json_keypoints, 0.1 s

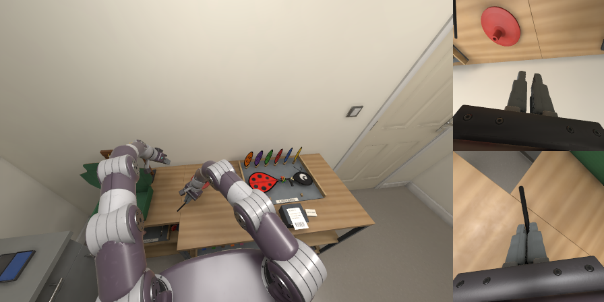R 494 140 110, -7 48 -88, 71 64 29, 7. L 679 236 264, 37 -31 -88, 48 87 -11, 12. Base. Camera 26 -12 933, 71 -12 -69, -17 -99 0
{"right": {"points": [502.5, 82.2, 215.0, 484.6, 130.9, 106.0, 503.4, 148.1, 113.8]}, "left": {"points": [635.1, 272.9, 369.1, 686.8, 249.5, 262.2, 671.3, 221.7, 265.6]}, "base": [0.0, 0.0, 0.000]}

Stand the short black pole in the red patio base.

{"right": {"points": [508.7, 70.9, 229.1, 500.9, 123.0, 120.8, 513.1, 137.3, 128.7]}, "left": {"points": [635.0, 272.8, 369.2, 686.6, 249.5, 262.2, 671.2, 221.8, 265.5]}, "base": [0.1, -0.1, 0.000]}
